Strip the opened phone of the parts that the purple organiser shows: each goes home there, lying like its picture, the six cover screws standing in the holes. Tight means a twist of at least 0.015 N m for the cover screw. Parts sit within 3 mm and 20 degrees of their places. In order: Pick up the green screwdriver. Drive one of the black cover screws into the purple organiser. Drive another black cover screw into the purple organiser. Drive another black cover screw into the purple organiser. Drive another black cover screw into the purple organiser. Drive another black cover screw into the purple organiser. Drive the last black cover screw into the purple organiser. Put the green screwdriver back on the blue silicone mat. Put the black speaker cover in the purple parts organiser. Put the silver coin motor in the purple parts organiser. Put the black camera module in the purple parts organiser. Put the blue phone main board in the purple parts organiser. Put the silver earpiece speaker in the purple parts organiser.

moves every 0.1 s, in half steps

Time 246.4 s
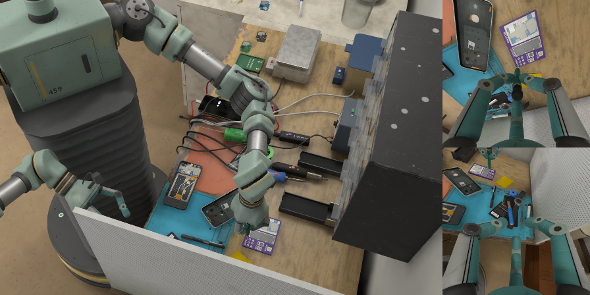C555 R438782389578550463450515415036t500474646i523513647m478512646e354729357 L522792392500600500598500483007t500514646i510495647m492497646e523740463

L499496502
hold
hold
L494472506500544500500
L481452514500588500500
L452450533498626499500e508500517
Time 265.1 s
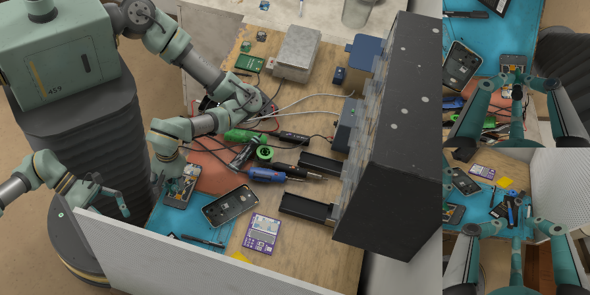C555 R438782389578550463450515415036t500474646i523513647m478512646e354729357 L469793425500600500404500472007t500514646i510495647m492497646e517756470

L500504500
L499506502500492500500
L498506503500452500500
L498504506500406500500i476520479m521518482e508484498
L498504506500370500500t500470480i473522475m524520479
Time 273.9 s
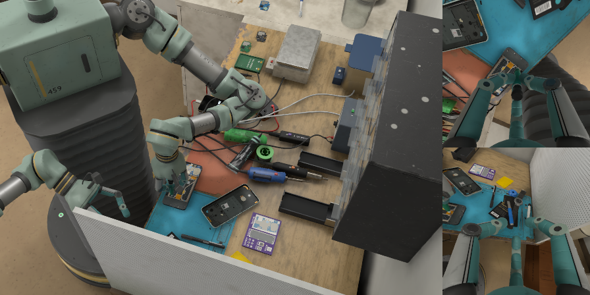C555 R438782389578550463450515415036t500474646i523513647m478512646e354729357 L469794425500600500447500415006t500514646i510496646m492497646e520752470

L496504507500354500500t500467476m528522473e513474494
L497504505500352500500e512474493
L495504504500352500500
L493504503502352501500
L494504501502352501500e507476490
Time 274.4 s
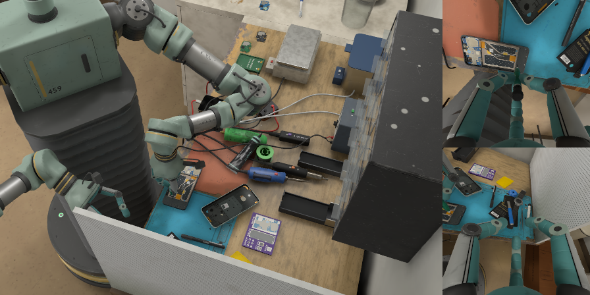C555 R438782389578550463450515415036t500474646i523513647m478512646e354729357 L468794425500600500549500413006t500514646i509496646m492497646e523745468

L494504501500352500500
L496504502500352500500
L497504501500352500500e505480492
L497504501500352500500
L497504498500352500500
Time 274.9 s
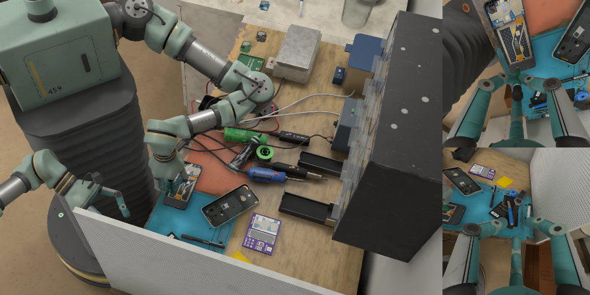C555 R438782389578550463450515415036t500474646i523513647m478512646e354729357 L467794425500600500600500501006t500514646i509496646m492497646e524739465

L497504498500354500500e504482491
L499504497499354502500
L501504498499354502500
L503504499500352500500e505484496
L503504499502352501500
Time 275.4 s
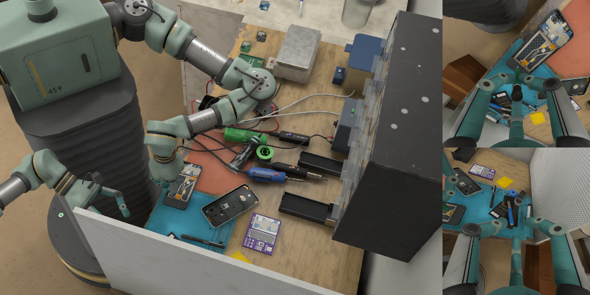C555 R438782389578550463450515415036t500474646i523513647m478512646e354729357 L468794424500600500548500588006t500514646i509496646m492497646e525734463

L503504499500352500500
L503504499500352500500e506486499
L503504502500352500500
L503504502500352500500
L502504504500352500500
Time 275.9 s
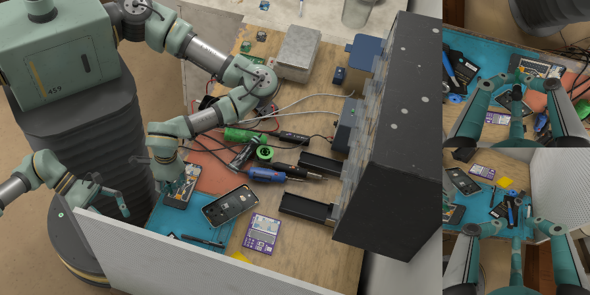C555 R438782389578550463450515415036t500474646i523513647m478512646e354729357 L468794424500600500446500584006t500514646i510496646m492497646e526729462

L502502504500360500500e504488501
L502498504500400500500
L502492504500446500500
hold
L499492502t500469479i471522473m526521476
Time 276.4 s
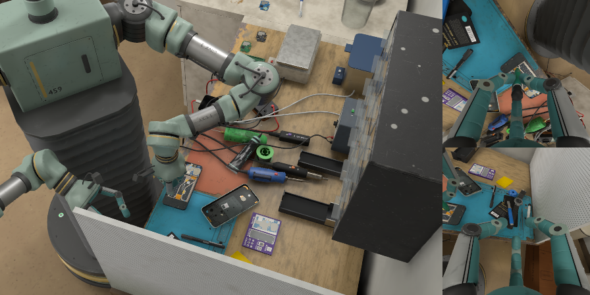C555 R438782389578550463450515415036t500474646i523513647m478512646e354729357 L469793424500600500410500544006t500514646i509496646m492497646e527727462

Lt500474484i478519481m519518484
Li479519482
hold
L499496502498508499500t500472483
L496496502500546500500
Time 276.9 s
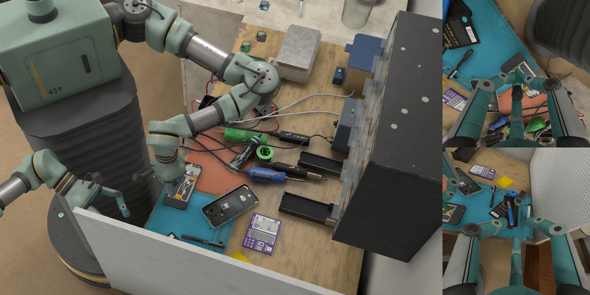C555 R438782389578550463450515415036t500474646i523513647m478512646e354729357 L469793424500600500410500544007t500514646i510495647m492497646e527726462

L496494502500592500500
L494494501500628500500t500471481e496518502
L494496501500642500500t500470480i477520480m521518482
L494496501500646500500t500468478i473521476m524520478
L493498503500646500500t500466476i470523472m528521474e495526504
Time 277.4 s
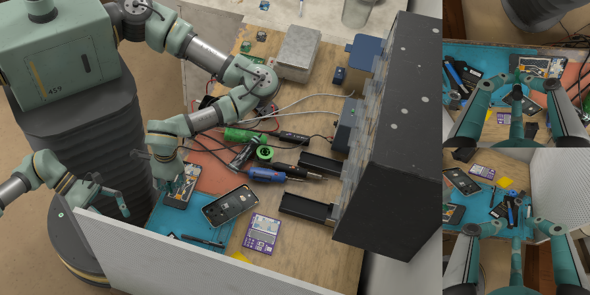C555 R438782389578550463450515415036t500474646i523513647m478512646e354729357 L468793424500600500483500598006t500514646i509495647m492497646e526729462

L495498504500646500500i469523470m529522472
L495498504500646500500e493532507
L497498505500646500500
L497498505500646500500
L497498505500646500500e495528508
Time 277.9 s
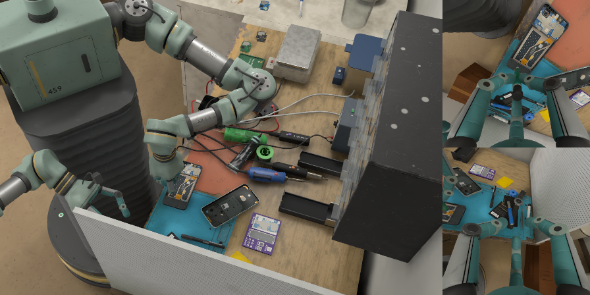C555 R438782389578550463450515415036t500474646i523513647m478512646e354729357 L467793424500600500578500563006t500514646i509495647m492497646e525735464

L498498506500646500500
L498496506500646500500
L501498506500646500500e492532512
L501496506498646499500
L501498506500646500500
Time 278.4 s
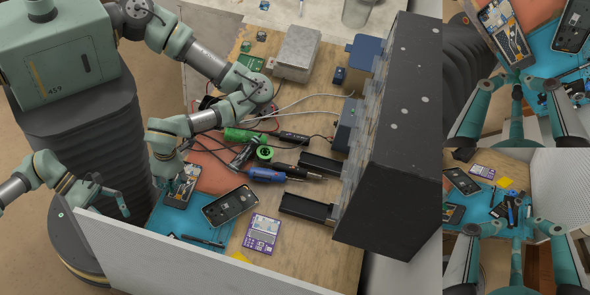C555 R438782389578550463450515415036t500474646i523513647m478512646e354729357 L468793425500600500592500462006t500514646i509495647m492497646e524741466

L501498503500646500500e491534511
L503498502500646500500
L502498501500646500500
L503498502498646499500e486536510
L502498501498646499500
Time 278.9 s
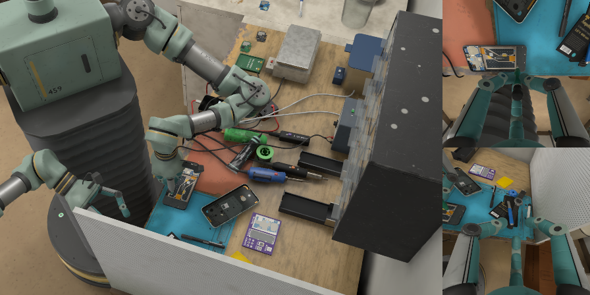C555 R438782389578550463450515415036t500474646i523513647m478512646e354729357 L468793425500600500511500401006t500514646i509495647m492497646e522747468

L502498501500646500500e481542511
L501496498500646500500
L502496497500646500500
L501498498500646500500e478540505
L499498497500638500500
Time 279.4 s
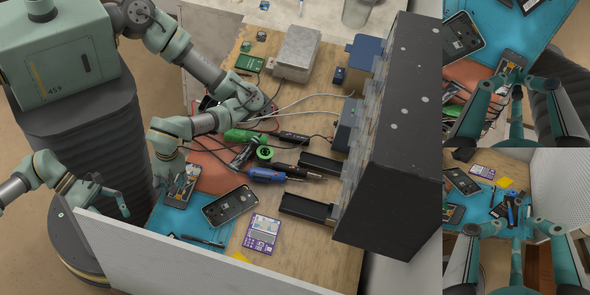C555 R438782389578550463450515415036t500474646i523513647m478512646e354729357 L469792425500600500418500442006t500514646i509495647m492497646e518754470

L498500499500598500500
L498502499
L499502502498516499500
Lt500471481i475521478m523519480
Lt500474484i479519482m519517484
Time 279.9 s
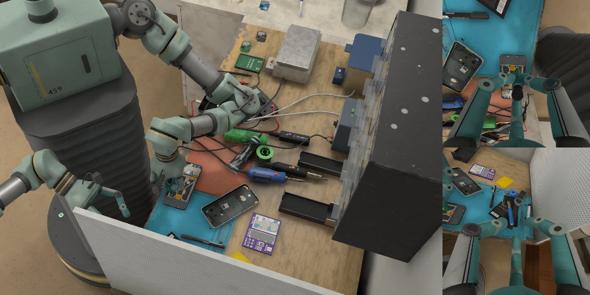C555 R438782389578550463450515415036t500474646i523513647m478512646e354729357 L469793425500600500404500472006t500514646i510496647m492497646e516759470

hold
Lt500472482
Lt500470481
hold
Lt500472482
L499498502e503494499
L499500502e506492499
L499504502e504494501
L499508502500492500500e503498502
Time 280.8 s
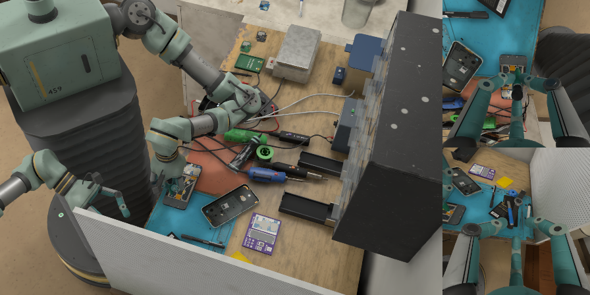C555 R438782389578550463450515415036t500474646i523513647m478512646e354729357 L469794425500600500404500472007t500514646i510495647m492497646e517757470

L498506503500452500500e506490502
L499504504500406500500t500470480i475521478m523519480
L498504506500370500500t500468477i472522474m526520476
L497504505500358500500t500466476i469524470m529522472e518474498
L497504505502354501500
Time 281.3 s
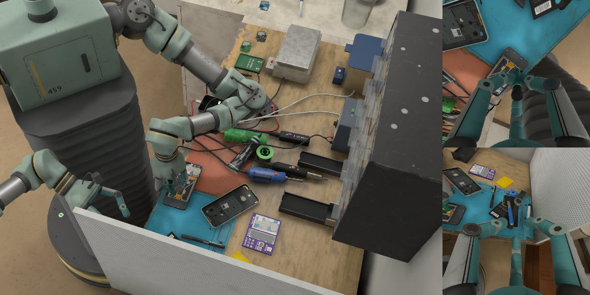C555 R438782389578550463450515415036t500474646i523513647m478512646e354729357 L469794425500600499447500415006t500514646i510495647m492497646e520752470

L495504504502352501500
L495504504500352500500e512474493
L495504504500352500500
L493504503500352500500
L494504501500352500500e508478491
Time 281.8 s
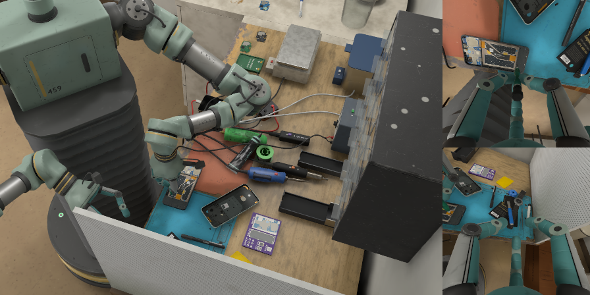C555 R438782389578550463450515415036t500474646i523513647m478512646e354729357 L468794425500600500549500413006t500514646i510495647m492497646e523745468

L494504501500352500500
L496504499500354500500
L496504499500354500500e507480490
L496504499499352502500
L498504499499352502500
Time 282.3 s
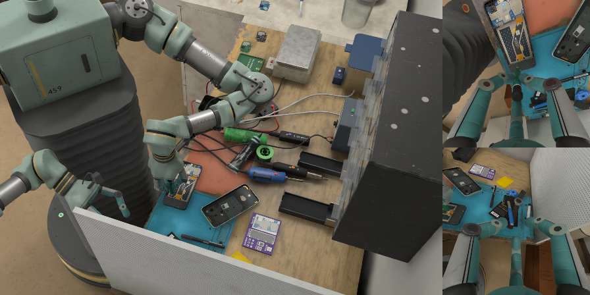C555 R438782389578550463450515415036t500474646i523513647m478512646e354729357 L467794425501600500599499490006t500514646i510495647m492497646e524739465

L498504499499352502500e504480493
L501504498502352501500
L501504498502352501500e503486495
L501504498500352500500
L501504498500352500500
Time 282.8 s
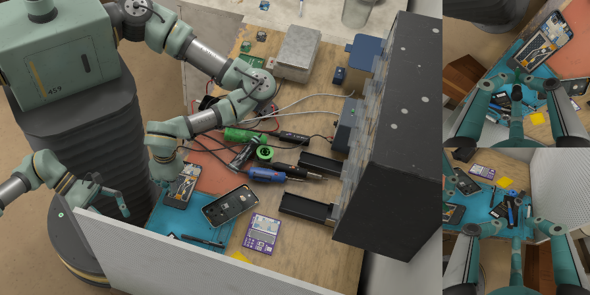C555 R438782389578550463450515415036t500474646i523513647m478512646e354729357 L468794424500600500547500588006t500514646i510495647m492497646e525734463

L502504501500352500500e504484498
L503504502499352502500
L503504502500354500500
L505504503500354500500e504486501
L503504502500352500500
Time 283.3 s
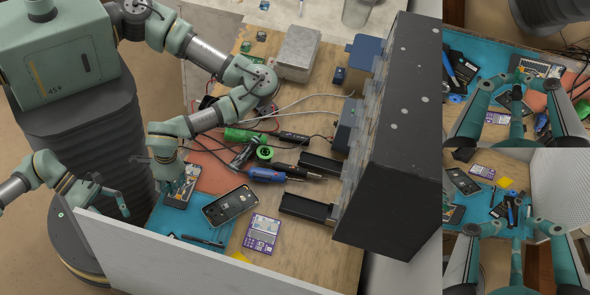C555 R438782389578550463450515415036t500474646i523513647m478512646e354729357 L468794424500600500455500590006t500514646i510495647m492497646e526729462

L502502504500360500500
L502498504500400500500
L501492506500446500500
hold
L498492503t500468478i472522473m526521475
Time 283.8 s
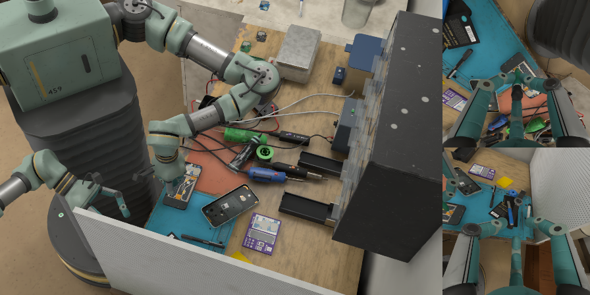C555 R438782389578550463450515415036t500474646i523513647m478512646e354729357 L469793424500600500410500544006t500514646i510495647m492497646e527726462

Lt500473483i478519481m519518483
Lt500474484i479519482m519518484
hold
L499496502500508500500t500472482
L497496501500546500500e499512502
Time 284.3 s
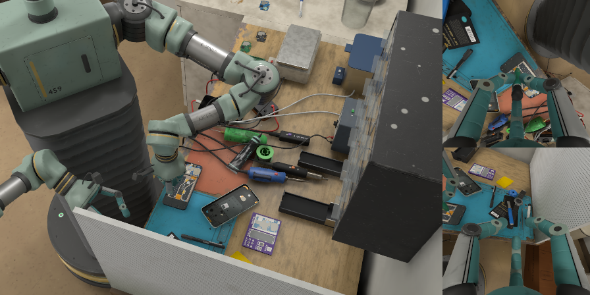C555 R438782389578550463450515415036t500474646i523513647m478512646e354729357 L469793424500600500411500545007t500514646i510495647m492497646e527726462

L497494501500592500500
L496494499500628500500
L494494501500642500500t500471481i477520480m521519481e495524504
L494496501500646500500t500468478i474521476m525520477
L494498501500646500500t500466476i470523472m528522473
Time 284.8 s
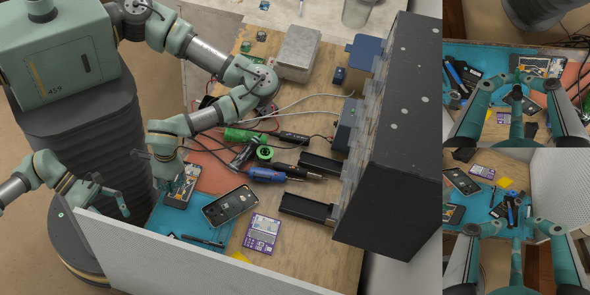C555 R438782389578550463450515415036t500474646i523513647m478512646e354729357 L468792424500600500483500598006t500514646i510495647m492497646e526729462

L496498502500646500500i469523470m529522471e494530506
L495498504500646500500
L495498504500646500500
L495498504500646500500
L497498505500646500500e493528507
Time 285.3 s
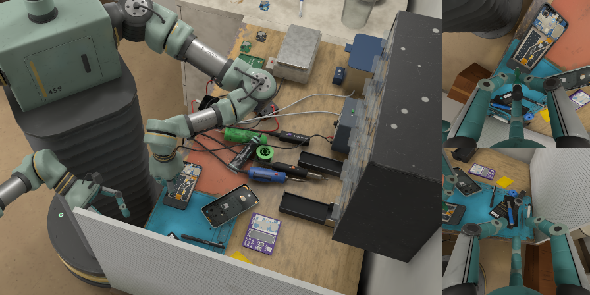C555 R438782389578550463450515415036t500474646i523513647m478512646e354729357 L467792424500600500578500563006t500514646i509495647m492497646e525735463

L498498506500646500500
L498498506500646500500
L498498506500646500500e493530510
L499498504500646500500
L501498506500646500500
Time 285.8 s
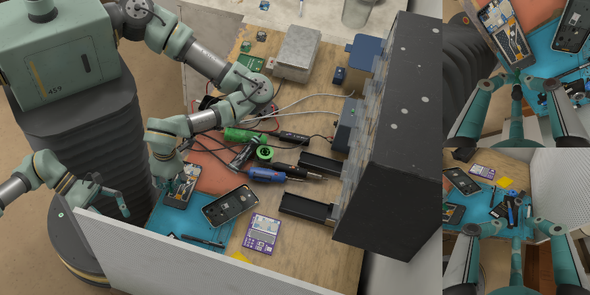C555 R438782389578550463450515415036t500474646i523513647m478512646e354729357 L467793425500600500592500462006t500514646i509495647m492497646e524740465

L502498504500646500500e490534512
L502496504500646500500
L501498503499646502500
L503498502498646499500e487536513
L502498501498646499500
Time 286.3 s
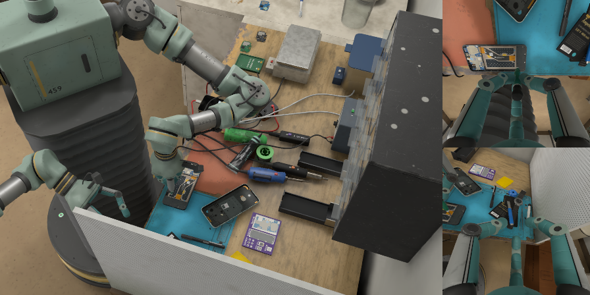C555 R438782389578550463450515415036t500474646i523513647m478512646e354729357 L468793426500600500511500401006t500514646i509495647m492497646e522747468

L502498501498646499500e482540510
L503496499500646500500
L503498499500646500500e478542507
L502496497500646500500
L499498497500638500500
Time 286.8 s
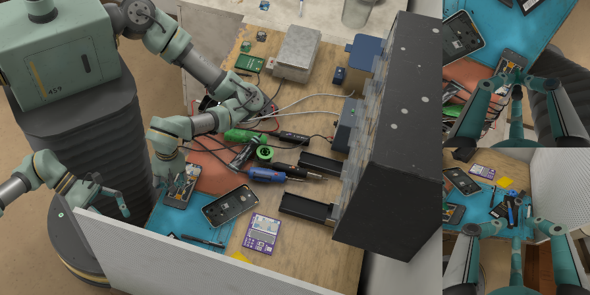C555 R438782389578550463450515415036t500474646i523513647m478512646e354729357 L469792425500600500425500434006t500514646i509495647m492497646e518755470

L498500499500598500500
L499502502500552500500
L499502502
Lt500471481i475521478m523520479
Lt500474484i479519483m519518484
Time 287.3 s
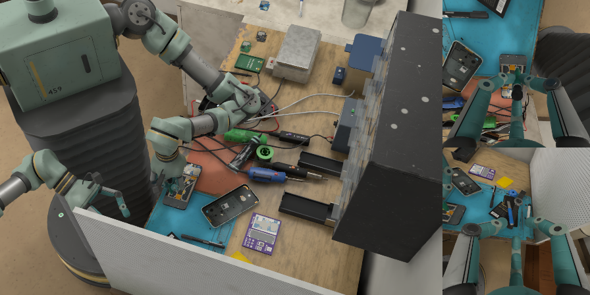C555 R438782389578550463450515415036t500474646i523513647m478512646e354729357 L469793425500600500404500472006t500514646i510495647m492497646e516758470

hold
Lt500473483i479519482m519518483
Lt500471481
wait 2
L499500502t500472482
L500502500e502498501
L500506500e502498501
L500506500500492500500e503496502
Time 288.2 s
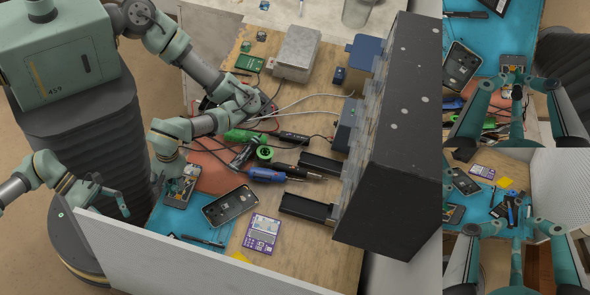C555 R438782389578550463450515415036t500474646i523513647m478512646e354729357 L469794425500600500404500472007t500514646i510495647m492497646e516758470

L499506504500452500500e508490503
L498504506500406500500t500470480i475521478m523520479
L498504506500370500500t500468478i472522474m526521476
L497504508500358500500t500467476i469523470m529522471e517470496
L496504507500354500500e513474494
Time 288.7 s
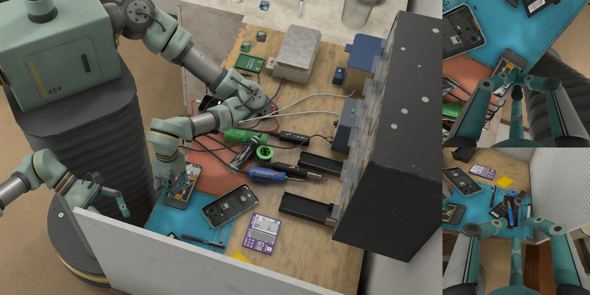C555 R438782389578550463450515415036t500474646i523513647m478512646e354729357 L469794425500600499439499421006t500514646i510495647m492497646e520752470

L496504507502352501500e510476495
L494504506502352501500m528522472e510474492
L494504506502352501500e510474492
L493504503500352500500e509474489
L493504503500352500500
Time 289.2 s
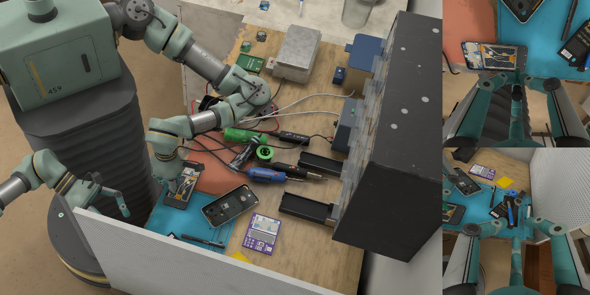C555 R438782389578550463450515415036t500474646i523513647m478512646e354729357 L468794425500600500529500404006t500514646i510495647m492497646e523746468

L494504501500352500500
L494504501502354501500e505478489
L496504499502354501500
L496504499502352501500
L497504498500352500500e504482491
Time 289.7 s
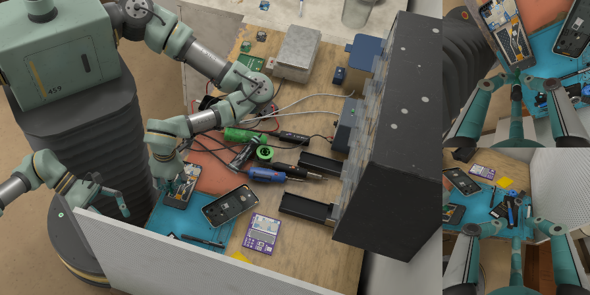C555 R438782389578550463450515415036t500474646i523513647m478512646e354729357 L467794425500600500599500490006t500514646i510495647m492497646e524739465

L497504498500352500500
L498504499500352500500
L499504497500352500500e504484493
L501504498499352502500
L501504498499352502500
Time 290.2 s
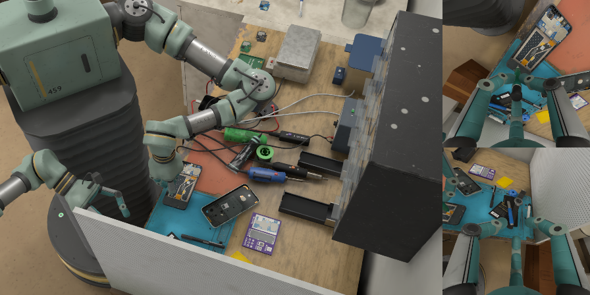C555 R438782389578550463450515415036t500474646i523513647m478512646e354729357 L467794424501600500557500582006t500514646i510495647m492496646e525734463

L503504499499352502500
L504504501500352500500e504484498
L504504501500352500500
L505504503500352500500
L505504503500352500500
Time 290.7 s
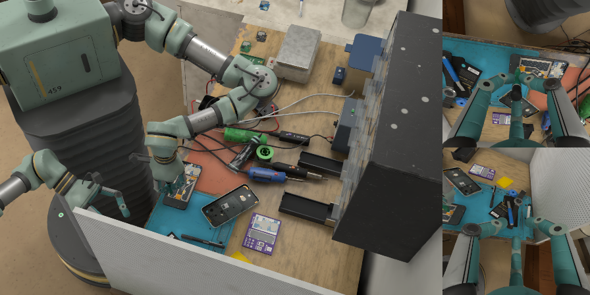C555 R438782389578550463450515415036t500474646i523513647m478512646e354729357 L468794423500600500455500589006t500514646i510495647m492496646e526729462

L504502505500360500500e506486502
L502498504500400500500
L501492506
L501488503500482500500
L501484503t500469479i471522473m526522475
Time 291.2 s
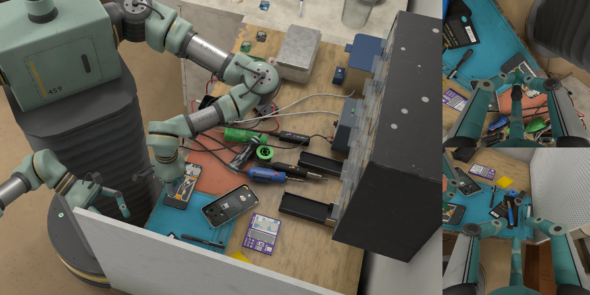C555 R438782389578550463450515415036t500474646i523513647m478512646e354729357 L469793424500600500410500544006t500514646i509495647m492497646e527726462

L499484502t500474484i478519481m519519483
L499484502i479519482m519518484
L499488502
Lt500473483m519518483
hold
